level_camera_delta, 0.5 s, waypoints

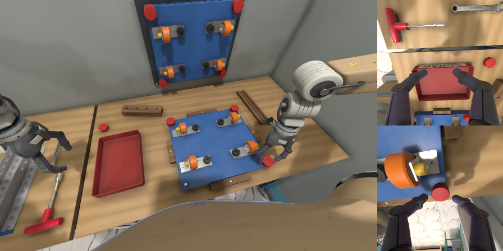R 307 494 196, 5 97 -25, 100 -3 8, 50, tips 0 -33 146, 0 33 147. L -390 407 169, 0 100 0, -25 0 97, 52, tips 0 34 146, 0 -34 147. Base. Camera 551, 0 81 58, 100 0 0

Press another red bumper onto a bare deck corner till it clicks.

R500514499500500500501t500500500i500500500 L500500500500500500501t500500500i500500500 B500500500
